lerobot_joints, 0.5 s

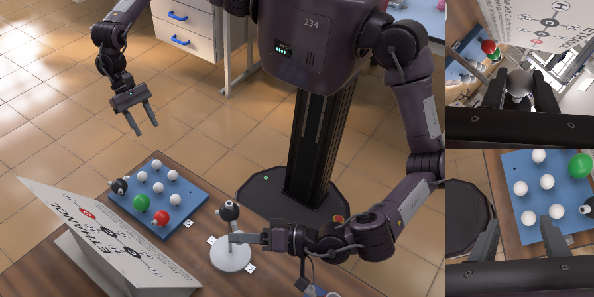R joints 93 87 -106 106 -57 31 34, 425 -308 887, 11 63 -77, 99 -17 0, 48. L joints 15 37 -10 91 -61 13 151, 557 134 898, 41 -87 -28, 58 2 81, 29. Torso joints 683. Base. Camera 911 408 1653, -52 -45 -72, -63 77 -3
{"right_j1.pos": 93.3, "right_j2.pos": 86.8, "right_j3.pos": -106.1, "right_j4.pos": 105.8, "right_j5.pos": -56.6, "right_j6.pos": 31.3, "right_j7.pos": 33.8, "right_grip.pos": 44, "left_j1.pos": 15.0, "left_j2.pos": 37.1, "left_j3.pos": -9.6, "left_j4.pos": 91.4, "left_j5.pos": -60.7, "left_j6.pos": 12.6, "left_j7.pos": 150.7, "left_grip.pos": 27, "t1.pos": 683.0, "forward.pos": 0.0, "left.pos": 0.0, "turn_left.pos": 0.0}

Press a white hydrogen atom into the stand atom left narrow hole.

{"right_j1.pos": 93.3, "right_j2.pos": 86.9, "right_j3.pos": -106.0, "right_j4.pos": 105.8, "right_j5.pos": -56.6, "right_j6.pos": 31.3, "right_j7.pos": 33.8, "right_grip.pos": 44, "left_j1.pos": 15.0, "left_j2.pos": 37.2, "left_j3.pos": -9.6, "left_j4.pos": 91.7, "left_j5.pos": -60.5, "left_j6.pos": 12.3, "left_j7.pos": 150.5, "left_grip.pos": 43, "t1.pos": 683.0, "forward.pos": 0.2, "left.pos": 0.4, "turn_left.pos": 0.1}
